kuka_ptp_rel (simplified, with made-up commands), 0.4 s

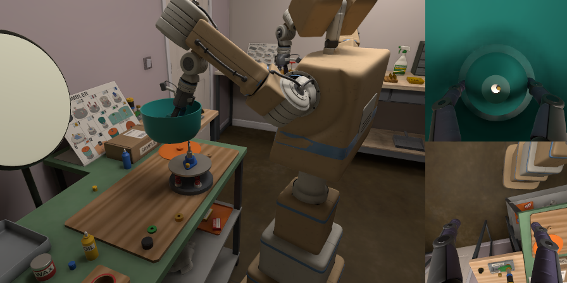R joints -23 137 37 121 -68 38 64, 317 -350 1156, 0 0 -100, 0 100 0, 126, tips 0 -74 146, 0 74 147. L joints 134 27 -122 117 -71 9 -72, 422 268 1123, 33 15 -93, 42 -91 0, 105, tips 0 61 147, 0 -60 147. Torso joints 578. Base. Camera -223 863 1495, 56 -70 -45, -79 -62 -1

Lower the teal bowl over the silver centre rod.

R: PTP_REL {A1 -0.05, A2 -0.02, A3 0.00, A4 0.05, A5 0.04, A6 -0.08, A7 0.05}
L: PTP_REL {A1 -0.50, A2 -7.21, A3 4.01, A4 0.84, A5 0.40, A6 1.71, A7 6.52}
L: GRIP(90.0)
